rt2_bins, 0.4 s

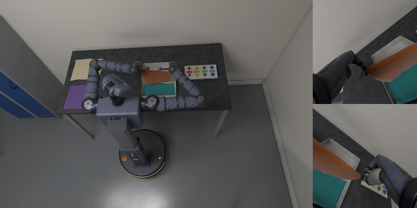R 455 -363 255, 11 0 -99, 99 -1 11, 0, tips 15 38 125, 17 52 126, 7 45 62, -10 43 56, -22 42 51. L 459 -105 274, 11 0 -99, -99 1 -11, 0, tips 10 -41 125, 17 -52 126, 6 -45 63, -10 -43 56, -22 -42 51. Base. Camera -626 -380 1734, 46 9 -88, 1 -100 -9

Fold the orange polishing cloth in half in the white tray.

0 115 129 127 128 128 128 255 128 128 128 128 128 128 128 128 128 128 128 128 128 128 128 113 128 127 128 128 128 255 128 128 128 128 128 128 128 128 128 128 128 128 128 128 128 128 128 128
